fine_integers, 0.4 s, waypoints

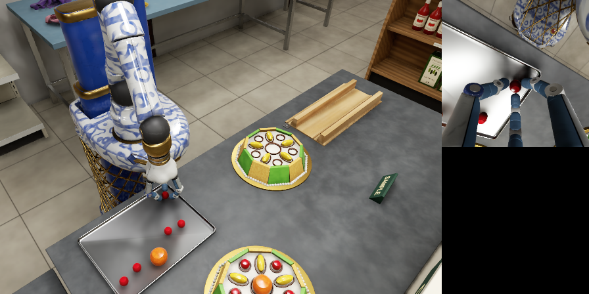R 361 -88 874, -1 0 -100, 3 100 0, 25, tips 0 -21 146, 18 10 147, -18 11 147. Base. Camera 940 -403 1675, -53 49 -69, 68 74 1
36051,-8760,87448,-433,-31362,-34,2548,0,-2084,14632,1771,1038,14693,-1801,1051,14656,0,0,0

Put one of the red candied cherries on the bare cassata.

36000,-8751,87180,-426,-31372,-28,342,0,-1667,14688,1150,668,14692,-1347,788,14663,3,-14,0
